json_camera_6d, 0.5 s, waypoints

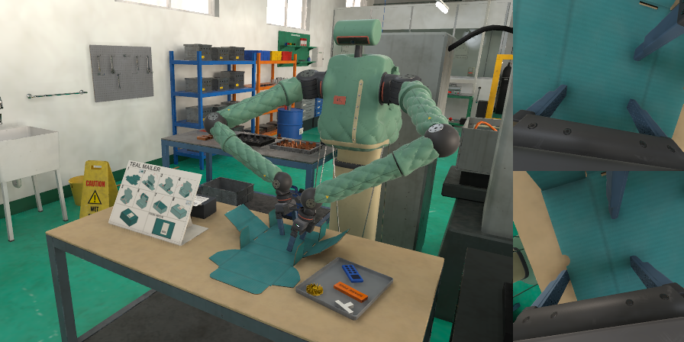R 144 252 1707, 16 98 12, -56 19 -81, 110. L 162 291 1575, -24 88 41, 52 -24 82, 110. Base. Camera 745, 2 -96 -29
{"right": {"position": [0.144, 0.252, 1.707], "rotation": [0.816, -0.059, -0.575, -0.557, 0.188, -0.809], "gripper": 0.110}, "left": {"position": [0.162, 0.291, 1.575], "rotation": [-0.820, -0.411, 0.398, 0.518, -0.236, 0.822], "gripper": 0.110}, "base": [0.000, 0.000, 0.000]}

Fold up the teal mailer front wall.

{"right": {"position": [0.149, 0.225, 1.694], "rotation": [0.925, -0.082, -0.371, -0.376, -0.061, -0.925], "gripper": 0.110}, "left": {"position": [0.164, 0.300, 1.579], "rotation": [-0.816, -0.414, 0.404, 0.525, -0.236, 0.818], "gripper": 0.110}, "base": [0.000, 0.000, 0.000]}
